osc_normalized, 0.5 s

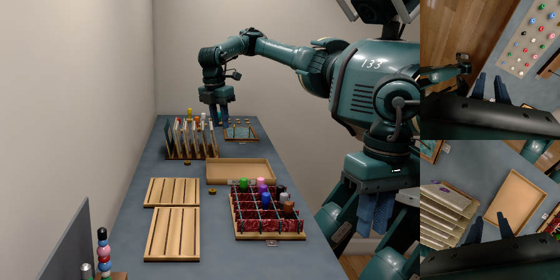R 358 -295 139, -18 0 -98, -47 88 9, 32. L 331 363 152, 1 0 -100, 100 1 1, 20. Base. Camera 738 783 466, -29 -90 -32, -95 30 2

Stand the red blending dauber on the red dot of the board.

[0.104, -0.732, 0.036, 0.038, -0.075, 0.220, 0.42, 0.000, 0.000, 0.000, 0.000, 0.000, 0.000, 0.63, 0.000, 0.000, 0.000]
